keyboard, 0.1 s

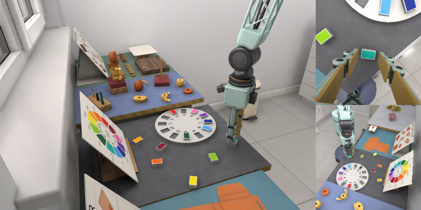R 285 611 775, 0 100 1, 56 -1 83, 55. Base. Camera 664, -3 50 86, 100 6 0

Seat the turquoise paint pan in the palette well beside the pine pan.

-
